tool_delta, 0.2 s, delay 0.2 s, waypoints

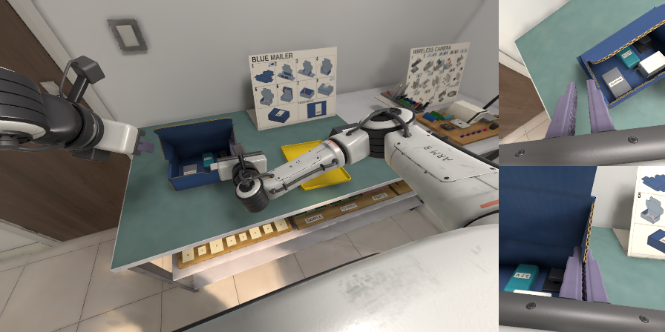R -54 376 437, -24 23 94, 97 1 24, 2. L -266 283 315, -7 77 63, 98 18 -11, 16. Base. Head -17 49. Camera 1325, 0 75 66, 100 0 0

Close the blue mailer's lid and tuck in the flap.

R501500500499501499498 L532464487490493532500 B499500500 E500500
